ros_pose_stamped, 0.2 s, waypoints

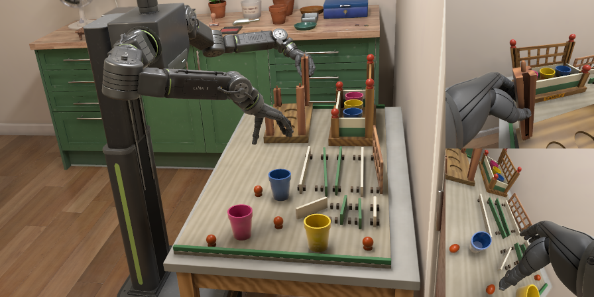R 481 -279 263, 0 0 -100, 77 64 0, 81, tips 13 -10 103, 18 89 104, 3 90 105, -11 90 102, -24 88 86. L 476 521 180, 15 -60 -78, -99 -13 -9, 20, tips 14 -23 105, 19 -55 107, 4 -56 108, -8 -34 56, -18 -33 50. Base. Camera 780 -1673 910, -27 86 -43, 96 26 -10
right_pose: {position: {x: 0.4806, y: -0.2793, z: 0.2630}, orientation: {x: -0.423, y: -0.906, z: -0.002, w: 0.001}}
right_gripper: {position: 0.0806}
right_thumb: {thumb_x: 0.0125, thumb_y: -0.0104, thumb_z: 0.1033}
right_index: {index_x: 0.0177, index_y: 0.0890, index_z: 0.1043}
right_middle: {middle_x: 0.0033, middle_y: 0.0896, middle_z: 0.1053}
right_ring: {ring_x: -0.0105, ring_y: 0.0899, ring_z: 0.1022}
right_little: {little_x: -0.0237, little_y: 0.0879, little_z: 0.0858}
left_pose: {position: {x: 0.4758, y: 0.5207, z: 0.1800}, orientation: {x: 0.702, y: -0.632, z: 0.273, w: 0.184}}
left_gripper: {position: 0.0199}
left_thumb: {thumb_x: 0.0135, thumb_y: -0.0229, thumb_z: 0.1051}
left_index: {index_x: 0.0186, index_y: -0.0554, index_z: 0.1072}
left_middle: {middle_x: 0.0036, middle_y: -0.0555, middle_z: 0.1082}
left_ring: {ring_x: -0.0080, ring_y: -0.0335, ring_z: 0.0558}
left_little: {little_x: -0.0178, little_y: -0.0328, little_z: 0.0501}
base: {forward: 0.0000, left: 0.0000, turn_left: 0.000}

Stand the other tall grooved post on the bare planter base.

right_pose: {position: {x: 0.4808, y: -0.2794, z: 0.2629}, orientation: {x: -0.423, y: -0.906, z: -0.001, w: 0.000}}
left_pose: {position: {x: 0.4754, y: 0.5198, z: 0.1726}, orientation: {x: 0.702, y: -0.632, z: 0.271, w: 0.184}}
left_gripper: {position: 0.0050}
left_thumb: {thumb_x: 0.0143, thumb_y: -0.0424, thumb_z: 0.0994}
left_index: {index_x: 0.0178, index_y: -0.0454, index_z: 0.1046}
left_middle: {middle_x: 0.0038, middle_y: -0.0450, middle_z: 0.1045}
left_little: {little_x: -0.0175, little_y: -0.0329, little_z: 0.0494}
base: {forward: -0.0001, left: -0.0001, turn_left: 0.000}
